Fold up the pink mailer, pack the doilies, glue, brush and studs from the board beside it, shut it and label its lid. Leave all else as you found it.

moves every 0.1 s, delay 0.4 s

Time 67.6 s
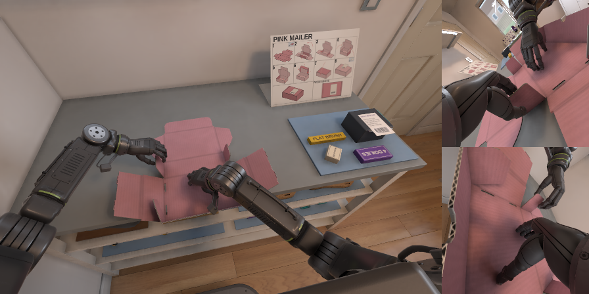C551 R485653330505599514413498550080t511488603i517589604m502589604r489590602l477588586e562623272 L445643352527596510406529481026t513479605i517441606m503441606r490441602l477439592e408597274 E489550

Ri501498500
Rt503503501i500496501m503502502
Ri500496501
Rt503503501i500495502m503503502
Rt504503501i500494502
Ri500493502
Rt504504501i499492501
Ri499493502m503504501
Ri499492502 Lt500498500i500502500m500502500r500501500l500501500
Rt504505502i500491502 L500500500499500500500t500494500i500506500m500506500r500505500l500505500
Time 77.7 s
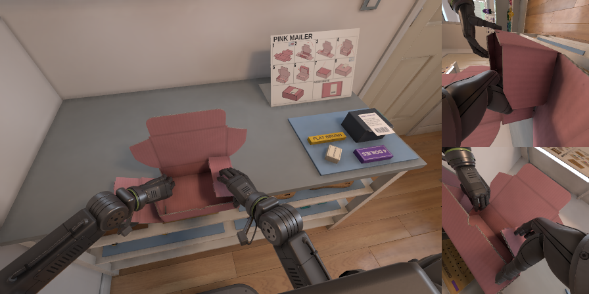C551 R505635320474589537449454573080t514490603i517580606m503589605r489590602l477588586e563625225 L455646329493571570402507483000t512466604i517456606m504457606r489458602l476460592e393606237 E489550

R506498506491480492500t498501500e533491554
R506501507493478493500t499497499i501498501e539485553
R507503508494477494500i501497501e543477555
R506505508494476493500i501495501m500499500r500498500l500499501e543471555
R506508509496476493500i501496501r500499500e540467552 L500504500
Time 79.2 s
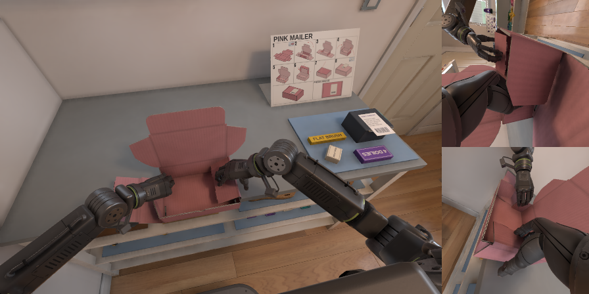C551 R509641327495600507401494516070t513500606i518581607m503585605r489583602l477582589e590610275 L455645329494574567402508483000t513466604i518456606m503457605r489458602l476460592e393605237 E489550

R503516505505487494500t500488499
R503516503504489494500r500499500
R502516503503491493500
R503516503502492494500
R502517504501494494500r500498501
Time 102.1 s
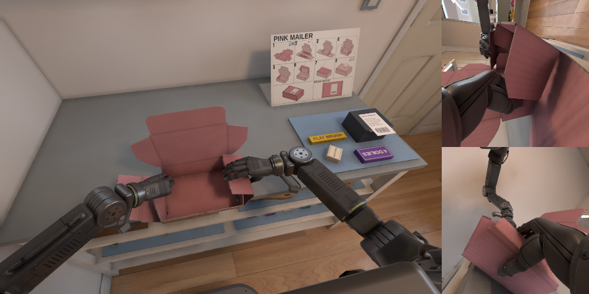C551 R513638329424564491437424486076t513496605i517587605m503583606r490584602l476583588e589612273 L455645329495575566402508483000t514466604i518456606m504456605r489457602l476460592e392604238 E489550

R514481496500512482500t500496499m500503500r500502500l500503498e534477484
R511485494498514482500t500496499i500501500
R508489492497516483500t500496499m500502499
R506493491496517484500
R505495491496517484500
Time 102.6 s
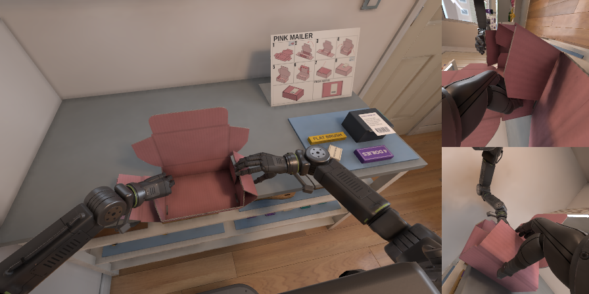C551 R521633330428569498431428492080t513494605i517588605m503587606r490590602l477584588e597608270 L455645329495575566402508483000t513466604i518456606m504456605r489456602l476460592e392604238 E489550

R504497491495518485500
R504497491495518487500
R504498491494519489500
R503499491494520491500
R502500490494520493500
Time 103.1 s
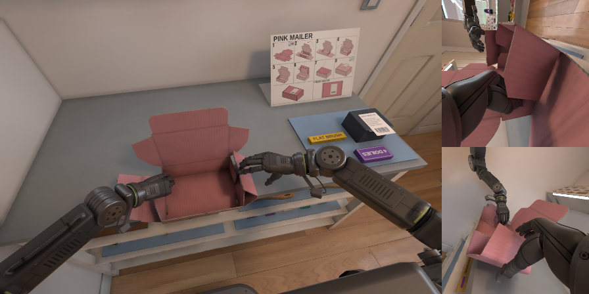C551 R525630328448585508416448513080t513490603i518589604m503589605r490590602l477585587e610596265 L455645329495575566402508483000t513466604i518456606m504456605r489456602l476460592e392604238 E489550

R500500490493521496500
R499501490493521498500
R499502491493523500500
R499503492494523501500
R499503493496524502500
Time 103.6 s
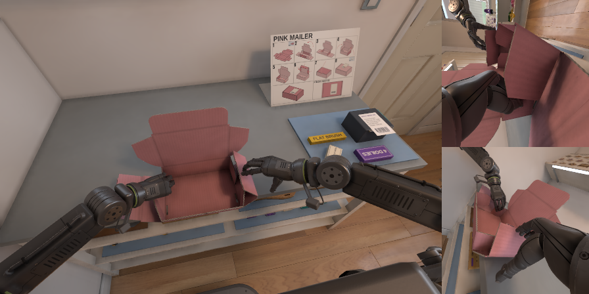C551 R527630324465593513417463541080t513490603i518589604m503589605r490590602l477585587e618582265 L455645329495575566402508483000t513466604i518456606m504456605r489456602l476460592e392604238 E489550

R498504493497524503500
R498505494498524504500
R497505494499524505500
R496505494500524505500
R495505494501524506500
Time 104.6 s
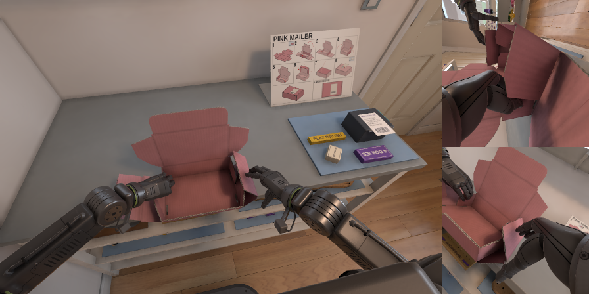C551 R525633319467591525464464586080t513490603i518589604m503589605r490590602l477585587e601608237 L455645329495575566402508483000t513466604i518456606m504456605r489456602l476460592e392604238 E489550

R486504490512519507500e435499452
R484504490514518507500e430492453
R486503491512515506500e437489462
R490502494e458491477
hold
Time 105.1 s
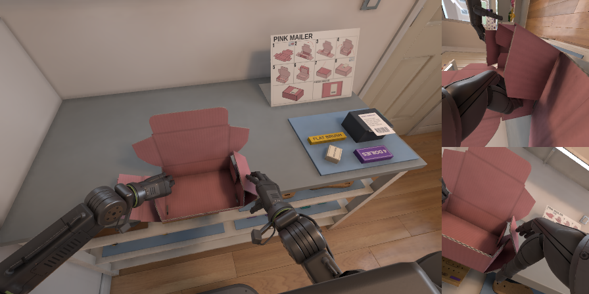C551 R521635317468585543497454589080t513490603i518589604m503589605r490590602l477585587e576618215 L455645329495575566402508483000t513466604i518457606m504456605r490456602l476460592e392604238 E489550

hold
hold
hold
hold
hold
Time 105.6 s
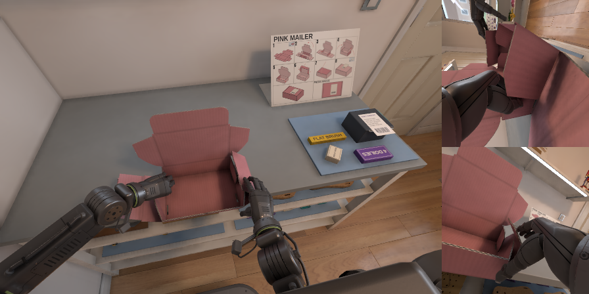C551 R517636315472576558514444581080t513490603i517590604m503589605r490590602l477585587e555615202 L455645329495575566402508483000t513466604i518457606m504456605r490456602l476460592e392604238 E489550

R501499500
hold
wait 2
R501499502500501500500 L500502500501500500500
R500499504499503500500e497504505 L500504499502500500500
R500499506e497505507 L500506499503500500500
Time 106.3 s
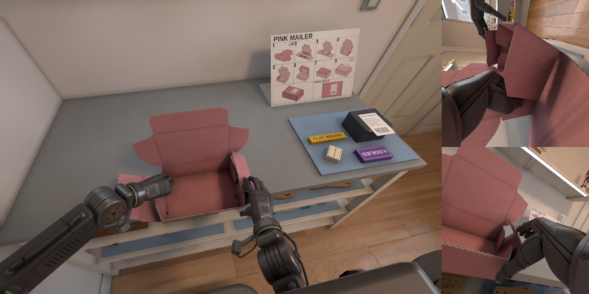C551 R517636315471576558514444581080t513490603i517589604m503589605r490590602l477585587e555615202 L455645329495575566402508483000t513466604i518457606m504456605r490456602l476460592e392604238 E489550

R499499507498504500500e498506509 L500506500503500500500
R499499509e499507511
R499499512499503500500e500508514 L500505501
R499500513499503500500e502509516
R499500513498503500500i500497501r500497500l499501500e503509517
R498501509496501500500t500506502i500494502m500498500r500492500l499497501e509509517
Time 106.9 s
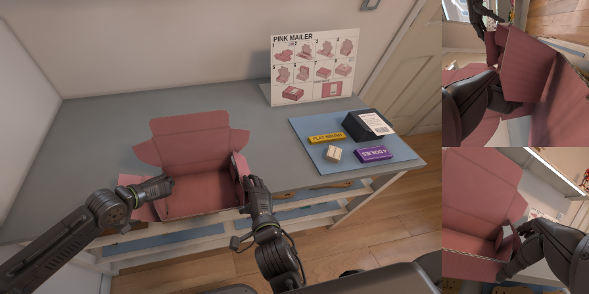C551 R517636317473577558516444582080t513490603i517589604m503589605r490590602l477585587e554616204 L455646329495573569402508484000t513466604i518457606m504456605r490456602l476460592e392605238 E489550

R498502506494499500500t500509502i500493502e518509519 Lt506472485i497523488r501503499l501500499
R497503503494494498500l500498501e534508524
R496502501495489497500t502508502i500495501m500497500r500497500l500498501
R495502501496485496500t502507502i500495500m500496500r500497500
R495502501497483495500t503506502r500497500l500497501
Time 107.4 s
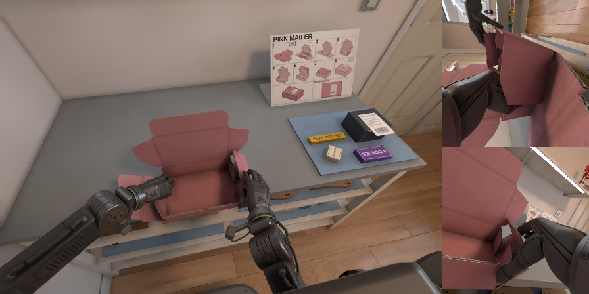C551 R516636322475579556519447583080t512490603i517586605m503588605r490585602l476583588e556621212 L455646330495572569402508484000t513466604i518457606m504456605r490456601l476460592e393605237 E489550

R494502501496484494500m500497500l500498501
R493502501496485492500t502505501i500498500r500498500
R493502501495486490500i500497500
R493502501495486489500t501505500m500499500
R494502500495487489500t501506500i500497500m500498500r500499500l500499501
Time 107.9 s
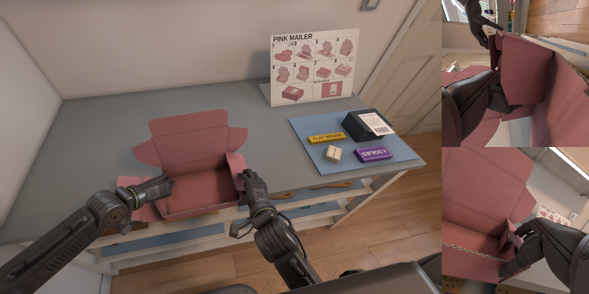C551 R514637322471584546502452588072t512497605i517580606m503584605r490580602l477580589e573622223 L455646330495572569402508484000t513466604i518456606m504456605r490456602l477460591e392605237 E489550

R494502500495489488500t501508500i500496500r500498500
R494502500496490487500t501509501i500494501m500497501l500498501 Li498523487r500502499
R493503501496491486500t501509501m500496501r500498500l500498501
R492503501497491483500t501504500i500498500m500497500r500500501l501500500
R492504500497491480500t500496499i500504500m500499500r500504500l500503499
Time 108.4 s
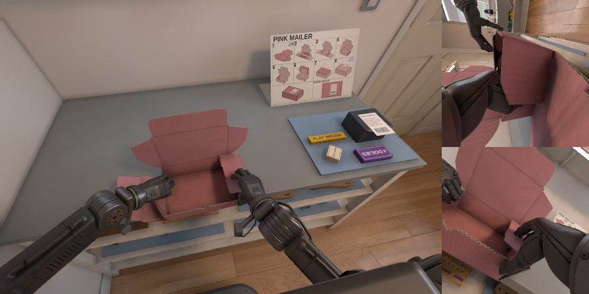C551 R512638322475590536480459589068t512500605i517579605m503582605r490578602l477579590e581621234 L455646330495572569402508484000t513466604i518456606m504456605r490456602l477460591e392605237 E489550

R492505500498491480500t500491498i500507499m500501500r500505500l500506498
R494505500498492483500t500491499i500507500r500506500
R496505501498495489500i500505499m501501501
R498504501r500502500
hold
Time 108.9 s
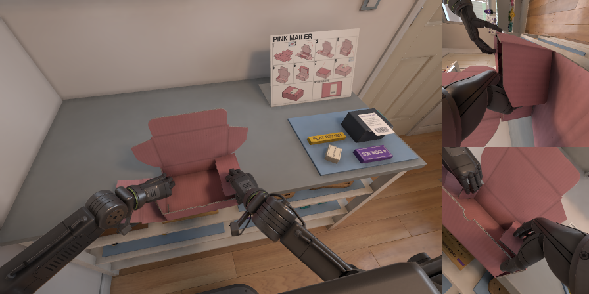C551 R509638321493595530458470586063t512503605i517578606m503582604r490579602l477579590e581622248 L455646330495572569402508484000t513466604i517457606m504456605r490456602l477460591e392605238 E489550

Ri501501500m502499502
Ri501500500m503498502
Rm503497502
R502502501497497501500t500494499i500504500m503503502r500506500l499506497 L500502501
R507500500494491503500m503504501 L499501501498500499500
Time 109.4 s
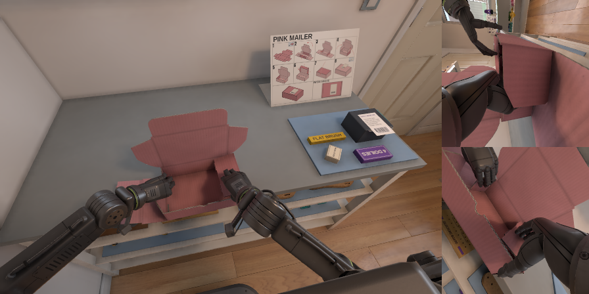C551 R508639321504595530450476583076t512496605i517584605m502585604r490583602l477582589e580623251 L455646330495572569402508484000t513466604i517457606m504456605r490456602l477460591e392605238 E489550

R510498501491485504500m502504501 L499499502496500499500
R511498501490482504500m501502500l500502499e538476525 L500498502496500498500
R510498502490482503500i500501500r500501500 L500497502496500499500
R508498503492484502500m500499500
R506499503492486502500
R504499503493487501500m499497500
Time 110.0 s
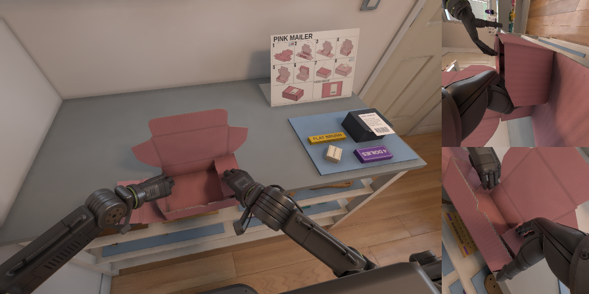C551 R510638321497597523440480577080t512490603i518589604m505592606r490589602l476587586e588618255 L455645330495574567402509483000t513466604i517457606m504456605r490456602l477460591e392604238 E489550

R504500504493485500500
R504501505493482499500m500495501
R504502507494479497500t500501500i500499500m500494501r500499500
R504503508497477497500m500493501
R503504509499476496500t500504501i500499500m500495501r500496500l500498501
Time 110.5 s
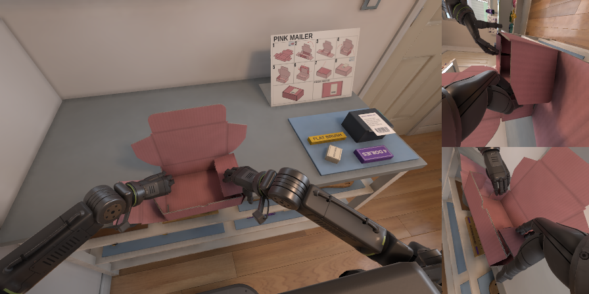C551 R513637322491599511425486564080t512490603i518590604m504593605r490590602l476588586e597610264 L455645330496575566402509483000t513466604i517457606m504456605r490456602l477460591e392604239 E489550

R501504510500476497500t500502501i500497501m500491501
R499505510501476496500t500505501i500494501m500492501r499495500l500497502
R499505511502476496500i500495501
R499506510503476496500t500506500i500494500m500492501r499495500l500499501
R499507510503476497500m500492501r500495500l500497502
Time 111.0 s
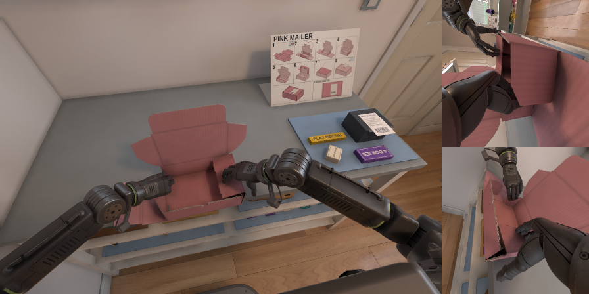C551 R514638324492600506409491540080t512492604i518588604m503592604r490588602l477586587e601603273 L455645330496575566402509483000t513466604i517457606m504456605r490456602l477460591e392604239 E489550

R499507510504476497500t500504500i500493500r500494500l500496502
R498507510505477497500t500504500m500492501r500495500
R498507509505478497500t500506500i499491501r500494500l500497501
R498507507505480496500i499491501m500492501l500496502
R498507505504484495500t500505500i499490501m500488502r500494500
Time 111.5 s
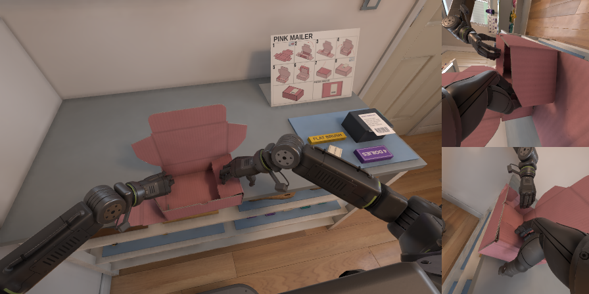C551 R513638329493599508400493506073t512499604i518583604m503586604r490581602l477583588e599600282 L455645330496575566402509483000t513466604i517457606m504456605r490456602l477460591e392604239 E489550

R498509503t500504500m500493501l500494502
R498510501t500505500m500488501r500495500l500492501
R498512500502500496500t500504500i500491501m500488501r500496500
R498514500t500504500i500486501m500487501r500495500l500496500
R499517500502501495500t500504500i500491501m501488501l500497500
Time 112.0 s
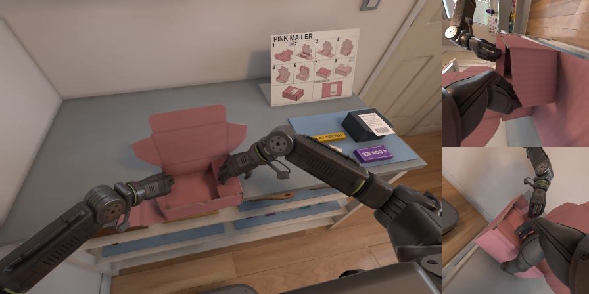C551 R511639332492599513403495477062t512506604i518581604m503580604r490573602l477577591e594599288 L455645330496575566402509483000t513466604i517457606m504456605r490456602l477460591e392604239 E489550

R500518501i500491501
Rm501495501
Rt500501500m501495501
Rt500501500
hold
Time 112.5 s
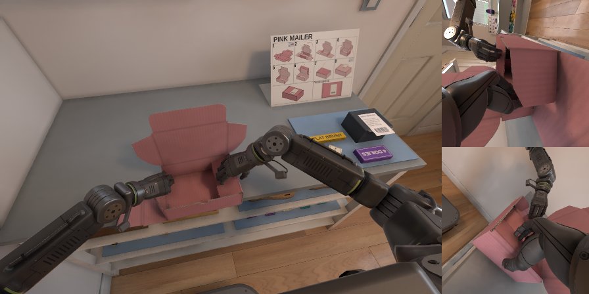C551 R510639332492599514403496475050t512512604i517576604m503574604r490567602l477568592e593600289 L455645330496575566402509483000t513466604i517457606m504456605r490456602l477460591e392604240 E489550

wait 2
Ri501497501
hold
Rt500506500i500494501m501499502r500502500l500502500
Rt501517497i500487501m500495502
Rt502527492i500481499m500492501
Rt503529490i500477499m501490501r500500501
Rt503528490m501489501r500499500l500499500
Ri500475498m501488501r500498500l500498500
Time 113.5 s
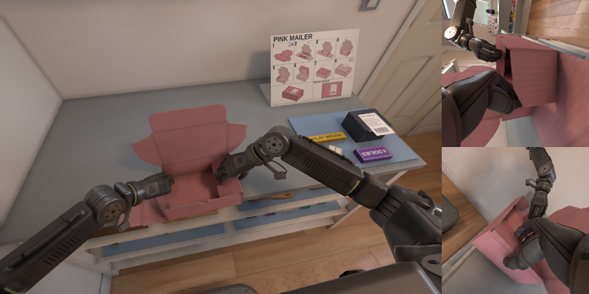C551 R509639332491599515403495475046t513516604i517577605m503573603r490567602l477569592e593600289 L455645330496575566402509483000t513466604i517457606m504456605r490456602l477460591e392604240 E489550

Ri500476498
R502514501500500495500t502522493i500479499m501489501 L501502500501500500500
R500510500500500497500t501508498i501484500m501492502r500501500l500502500 L501504500502500500500
R499507500500500498500t500494500i501490500m501494502r500502500l500503500 L500506499503500500500
R497503499500500499500t500491501i501491501l500502500 L500507499504500500500
R498501499499500503500t500489500m501497502r500503500l500503500 L499507499
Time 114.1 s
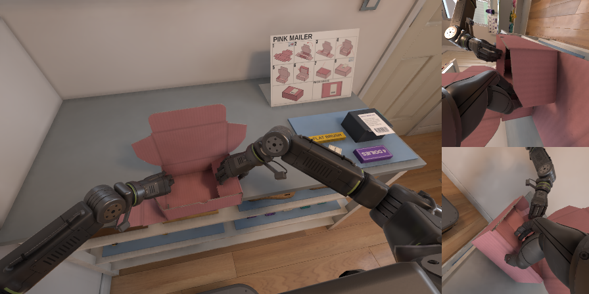C551 R509639332491599515403495475043t513520604i517577605m503574603r490567602l477568592e593600289 L455645330496575566402509483000t513466604i517457606m504456605r490456602l477460591e392604240 E489550

R500499499497500509500i501493500m501497502r500502500l500501500
R502498500496500515500i501496500m501502502r500504500l500503500 Lr500501500
R502496500495501519500
R502495501496501520500m500502500r500502500
R503496501496501520500i500500501 Lr500503499
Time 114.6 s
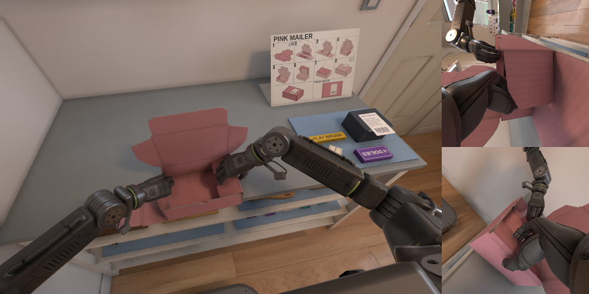C551 R508639331488598514404491474048t513510604i517572605m503569605r490569602l477571592e593600288 L455646330496572569402510484000t513466604i517457606m504456605r490456602l477460591e392604238 E489550

R503497501497500516500i500501500m499501499
hold
R500500500499500504500t500501501i499502500
hold
hold
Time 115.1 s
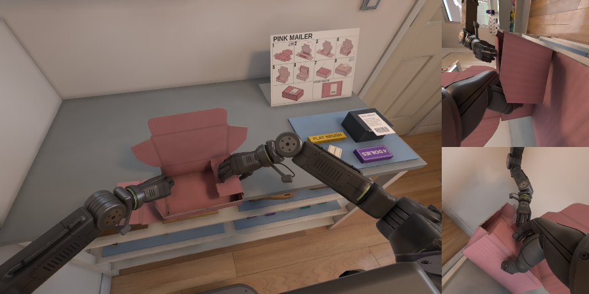C551 R508637331462592507409465476051t513506604i518569606m504571606r490572602l477574592e595603283 L455646329496572569402510484000t513466604i517457606m504456605r490456602l477460591e392604237 E489550

hold
R500500500
Rt500506499i500497499m500498500
R499500500t501513499i500494500m500496500
R498500499500500501500t501518498i500492500m500495500r500495500l500496500
R496501499501500497500t501511499i500495500m500498500l500495500
R495502498502500490500t500507499i500495499m500496500r500493500l500493500
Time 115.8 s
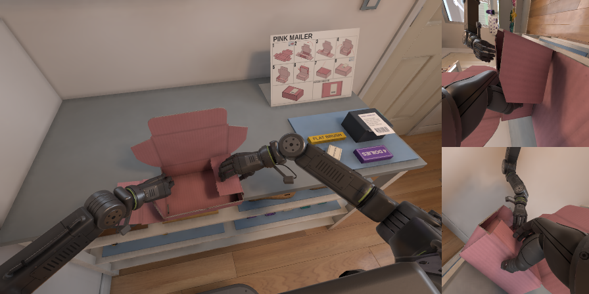C551 R508636331457590506412459477052t513507605i517572606m503572605r490572602l477574592e595604281 L455646329496572569402510484000t513466604i517457606m504456605r490456602l477460591e392604237 E489550

R494504498504500483500t500505499i500497499r500493500l500494500 Lt507473486i498524487l501501500
R494504498505500479500t499504500i500498500m500498500r500495500
R495505499505500477500t500502500i500500501m500501500r500501500l500501500
R496508499506500476500t500501500i500501501m500503500r500505500l500504500
R497509500505500481500t500499500i501502501m500503500r500506500l500505500
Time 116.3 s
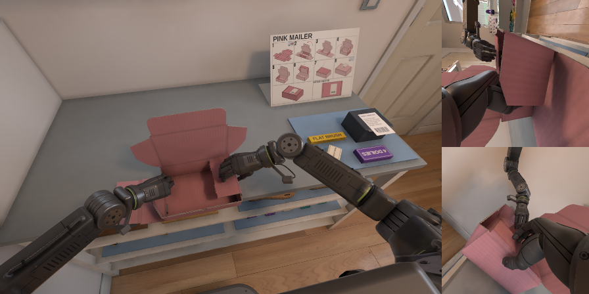C551 R508637331465593508409467476040t514513604i517566605m503566605r490565602l477566592e594603283 L454646330496572569402510484000t513466604i517457606m504456605r490456602l477460591e391604237 E489550

R498510500503500487500i501503501
R499511501l500501500
R500512501
Ri501505501
Ri502506502 L500504500
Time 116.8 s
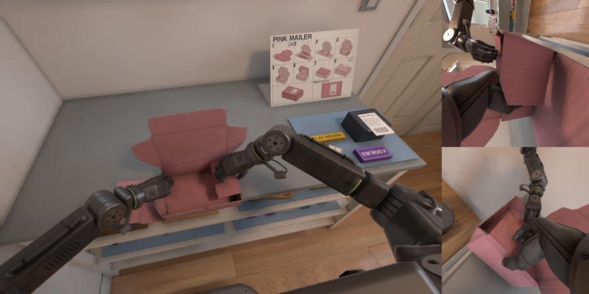C551 R507636331488598514404492475042t513512605i516565604m503568605r490568602l477569592e593600289 L454646330496572570402510484000t513466604i518457606m504456605r490456602l478461591e392604238 E489550

R501511501500501499500t501501500
R501507501497502505500i502507502
R502504500494502511500t500499500i502509502m500502500r500502500l500501500
R502503500490500515500i502510501
R502500501489497516500t500498500i502507500m500502500r500502500l500502500 Li498523487m500506497
R501498500490493514500t500498500m500502500r500502500l500502500
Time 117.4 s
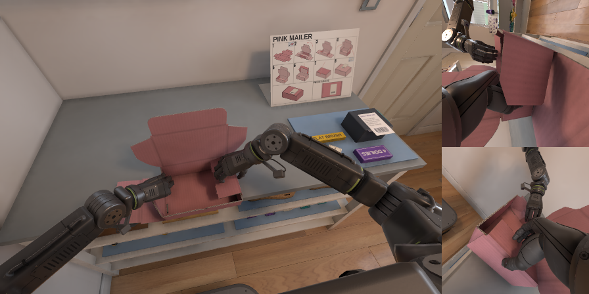C551 R507636331489598514403493475042t514511605i517565605m503568605r490569602l477570592e592599290 L455646330496572570402510484000t513466604i518457606m504456605r490456602l477461591e392604238 E489550

R501499499492491510500i499499500
R501499499493489507500t500499500i498496500
R500500499494489503500t499500500i499498500r500499500e491497512
R499502498496489495500i500498499m500499500r500499500e493488519
R499503498500492488500t499497499i500500499m500502500r500502500l500503500
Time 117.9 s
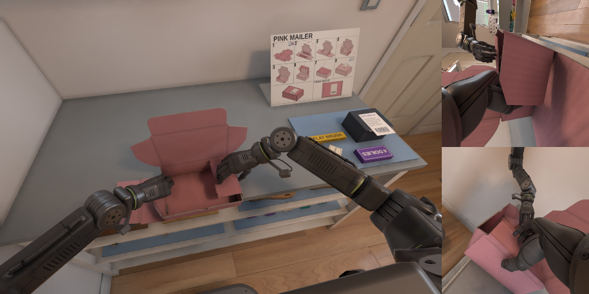C551 R507636330470595500408471474052t514509605i519576606m503571605r490571602l477572592e593602286 L455646330496572569402510484000t513466604i517457606m504456605r490456602l477461591e392604237 E489550

R500502497502500486500t499497500e503484514
R501500497503507488500
R501499497t500499500
R501499498m501501501
Rm501500501
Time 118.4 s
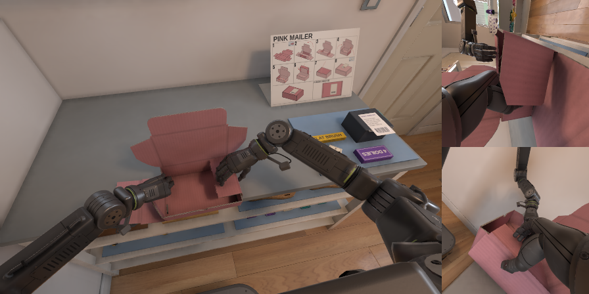C551 R508637329476597490411474463054t513506604i517573605m503573605r490573602l477575592e590599292 L455646329496572569402510484000t513466604i517457606m504456605r490456602l477461591e392604237 E489550

hold
hold
R500500497500508497500t500498500i500502500m500502500r500503500l500502499
R501500495501516495500i500503500
R502500493502522494500t500496500i500505500m500505500r500504500l500504499
R502499492503524495500t500498500i500502500m500503500r500501500l500502500
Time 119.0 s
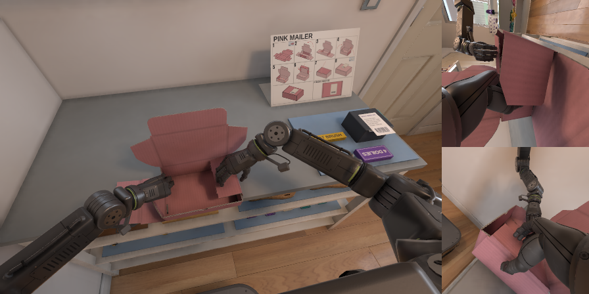C551 R508637329481598494407480468056t512505604i517573605m504574606r490574602l477575592e592596292 L455646329496572569402510484000t513466604i517457606m504456605r490456602l477461591e392604237 E489550

R502499491503524495500t500495500i500504500m500506500r500504500l500504499
R501499490503524495500t500497500i500502500m500503500r500502500l500501499
R500499490503524495500t500494500i500505500m500506499r500506500l500504498
R500499490503524496500t500497500i500503500m500503499r500503500l500503499
R499499490502524496500t500495500i500503501m500506500r500506500l500503499
